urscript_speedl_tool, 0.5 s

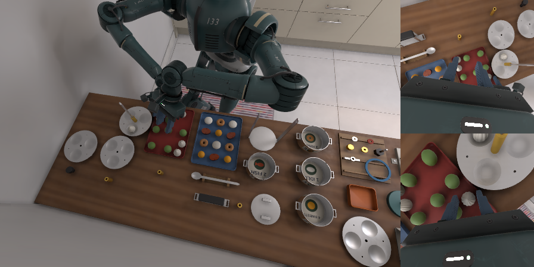R -257 795 414, -33 87 -37, -73 1 68, 42. L -166 588 271, -34 87 -37, -73 0 69, 40. Base. Camera 833, -5 93 37, 100 6 0

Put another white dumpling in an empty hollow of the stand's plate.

speedl(in_tool([-0.007, -0.001, 0.011, -0.02, 0.00, -0.01]), a=5) # right
rq_move(185) # right
speedl(in_tool([0.000, 0.000, 0.000, 0.00, 0.00, 0.00]), a=5) # left
rq_move(163) # left
set_base([0.000, 0.000, 0.000])
